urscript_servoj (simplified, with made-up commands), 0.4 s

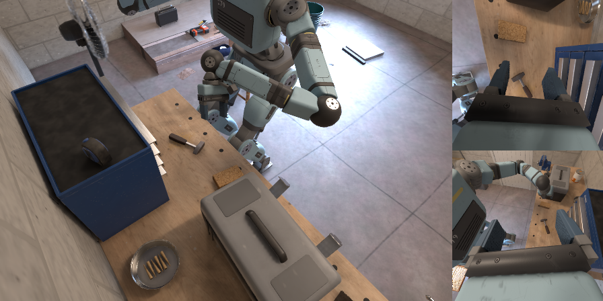R joints 73 22 -32 112 -70 75 -23, 448 -36 559, -18 92 -36, 95 26 19, 94. L joints 59 60 -54 125 -132 115 128, 520 396 251, 32 44 -84, 94 -21 25, 61. Torso joints 362. Camera 902 958 924, -37 -48 -79, -79 61 0
right: servoj([1.2803, 0.3818, -0.5654, 1.9564, -1.2176, 1.3112, -0.3931])
right: rq_move(0)
left: servoj([1.0243, 1.0436, -0.9370, 2.1777, -2.3019, 2.0144, 2.2353])
left: rq_move(90)
set_torso([0.362])

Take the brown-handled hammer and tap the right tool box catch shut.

right: servoj([1.2775, 0.3827, -0.5655, 1.9585, -1.2182, 1.3104, -0.3940])
left: servoj([1.2131, 0.9047, -1.2933, 2.0285, -2.0931, 2.0113, 2.6668])
left: rq_move(98)
set_torso([0.364])
